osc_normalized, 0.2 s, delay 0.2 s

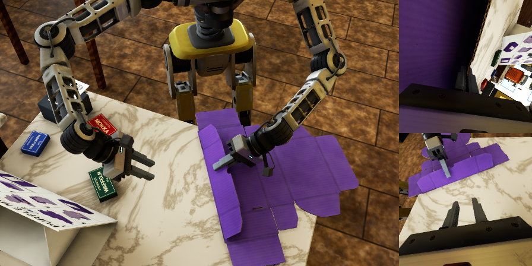R 494 -304 139, 12 69 -71, 98 -18 0, 30. L 460 -103 30, -3 -77 -63, -2 -63 77, 3. Base. Camera 1032 -309 987, -59 15 -80, 23 97 2

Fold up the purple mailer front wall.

[0.000, 0.000, 0.000, 0.000, 0.000, 0.000, 0.45, 0.038, -0.016, 0.011, 0.099, 0.017, 0.203, 1.00, 0.000, 0.000, 0.000]
